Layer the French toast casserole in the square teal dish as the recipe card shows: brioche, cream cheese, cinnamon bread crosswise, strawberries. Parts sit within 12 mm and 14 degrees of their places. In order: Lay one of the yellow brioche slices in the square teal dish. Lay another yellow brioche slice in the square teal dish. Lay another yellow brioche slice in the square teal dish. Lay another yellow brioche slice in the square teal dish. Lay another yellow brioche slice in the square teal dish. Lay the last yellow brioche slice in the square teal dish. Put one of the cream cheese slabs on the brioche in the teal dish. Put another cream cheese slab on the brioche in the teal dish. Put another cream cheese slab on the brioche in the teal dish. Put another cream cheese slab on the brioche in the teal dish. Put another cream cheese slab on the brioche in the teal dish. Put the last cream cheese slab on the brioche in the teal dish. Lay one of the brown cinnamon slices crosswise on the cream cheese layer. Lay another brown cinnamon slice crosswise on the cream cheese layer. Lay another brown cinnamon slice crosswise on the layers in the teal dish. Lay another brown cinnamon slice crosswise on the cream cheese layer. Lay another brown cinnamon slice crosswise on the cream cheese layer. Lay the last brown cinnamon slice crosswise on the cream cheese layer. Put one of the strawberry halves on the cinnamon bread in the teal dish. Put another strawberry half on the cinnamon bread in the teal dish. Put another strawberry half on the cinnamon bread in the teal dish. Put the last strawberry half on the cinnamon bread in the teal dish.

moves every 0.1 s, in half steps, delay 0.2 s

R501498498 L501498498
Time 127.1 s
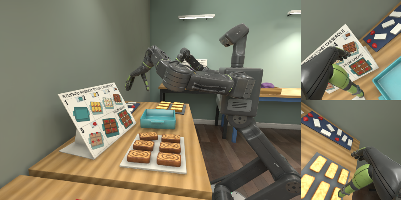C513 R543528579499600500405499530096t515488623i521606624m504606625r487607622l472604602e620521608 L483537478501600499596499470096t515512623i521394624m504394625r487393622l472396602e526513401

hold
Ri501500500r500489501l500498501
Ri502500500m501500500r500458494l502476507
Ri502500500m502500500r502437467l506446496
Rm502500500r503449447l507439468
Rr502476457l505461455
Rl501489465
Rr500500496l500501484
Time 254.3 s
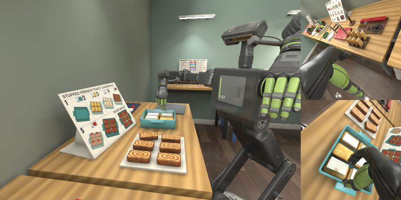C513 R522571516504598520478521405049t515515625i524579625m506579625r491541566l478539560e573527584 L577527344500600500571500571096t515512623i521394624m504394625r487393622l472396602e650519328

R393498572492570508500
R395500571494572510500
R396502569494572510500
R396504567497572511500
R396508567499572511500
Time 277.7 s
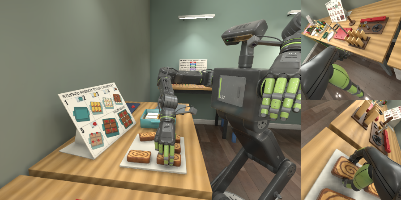C513 R519589387500600500482500402044t515516624i524575626m507575625r490540563l478539558e524518484 L577527344500600500571500571096t515512623i521394624m504394625r487393622l472396602e650519328

R497442521500492500500m500498500
R489432553504480499500
R482434588508464500500
R475446610510450499500t500503500
R474460621512440499500e489516582
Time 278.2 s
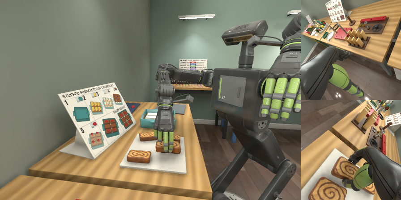C513 R518576395500600502493502400044t515516624i524575626m507575625r490540563l478539558e523513491 L577527344500600500571500571096t515512623i521394624m504394625r487393622l472396602e650519328

R476474626513436501500e494510570
R478480626513436503500i500498500e499508565
R478484628512436505500e501506560
R476488628512434505500e505504559
R475490631512434507500e506506554
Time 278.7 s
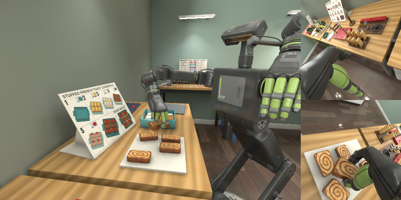C513 R511567429493599511547513413043t515516624i524574626m507575625r490540563l478539558e520516513 L576527344500600500571500571096t515512623i521394624m504394625r487393622l472396602e650519328

R475492631510436508500e509502556
R475496633509436510500e515498562
R475500633507438511500r500500501e520496567
R477504630506444509500t500502500
R477508622506452507500
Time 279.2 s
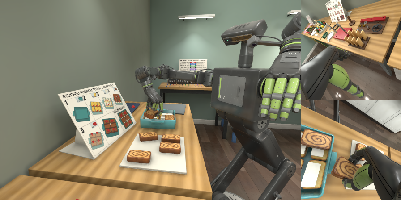C513 R504566464477597510587525457043t515516624i524574626m507575625r490540563l478539558e523516531 L576528344500600500571500571096t515512623i521394624m504394625r487393622l472396602e651519328

R482520596503466505500
R488528565503480503500
R494520533
hold
Rl500500501
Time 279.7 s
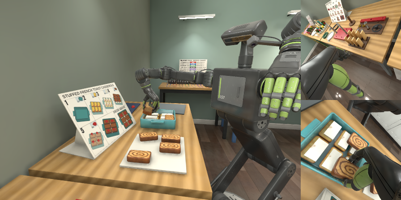C513 R499570489469595503594531487043t515516625i524574626m507575625r490540564l478539558e530519547 L576527344500600500571500571096t515512623i521394624m504394625r487393622l472396602e650519328

R502498501
hold
hold
hold
R502518499501498502500
R504538499
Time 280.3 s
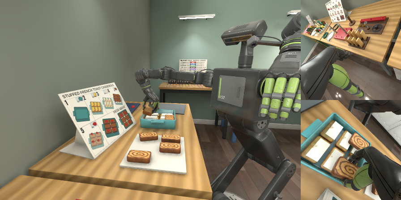C513 R499571489469595504594531488043t515516625i524574626m507575625r490540564l478539559e530519548 L577527344500600500571500571096t515512623i521394624m504394625r487393622l472396602e650519328

R504540499e497510497
R501532502i500499500e500502500
R501516502t500500499i500502500m500501500r500500501e500502500
R502504501t500496500i500507500m500506500e500502500
Rt500494500i500509500m500509500r500500501l501500501e500500500
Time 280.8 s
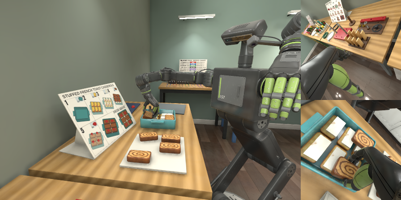C513 R499578489469595504594532489043t515516625i524574626m507575625r490540564l478539559e530521547 L576527344500600500571500571096t515512623i521394624m504394625r487393622l472396602e650519328

Rt500495500i500508499m500508500
hold
Ri500501500
hold
hold
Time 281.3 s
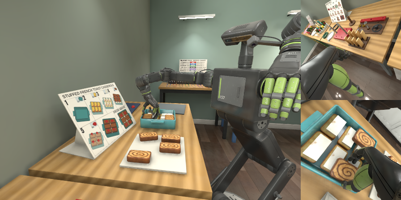C513 R499580489468595504594532489059t515510624i524584625m507584625r490540566l479539559e530522547 L577527344500600500571500571096t515512623i521394624m504394625r487393622l472396602e650519328

hold
hold
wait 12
R502470501t500497500i500503500m500503500
R500444494500502500500
R497442457499512498500
